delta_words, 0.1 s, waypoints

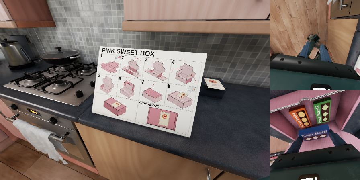R 699 250 121, 21 84 50, -92 -1 39, 90. L -347 222 82, 0 100 0, 63 0 78, 36. Base. Camera 356, 0 55 84, 100 0 0

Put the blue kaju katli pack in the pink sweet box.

R right 3 down 26 away 10 close 3 L right 0 B500500500
